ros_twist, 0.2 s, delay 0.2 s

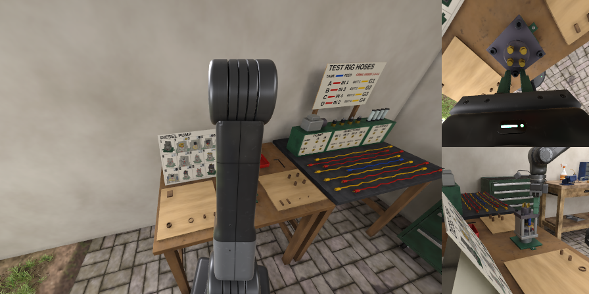R 448 -20 160, 0 0 -100, -26 -97 0, 20. Base. Camera -81 11 700, 83 11 -55, 13 -99 0

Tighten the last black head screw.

twist: {linear: {x: 0.002, y: 0.000, z: -0.004}, angular: {x: 0.00, y: 0.00, z: 2.08}}
gripper: {position: 0.020}
cmd_vel: {linear: {x: 0.000, y: 0.000}, angular: {z: 0.00}}
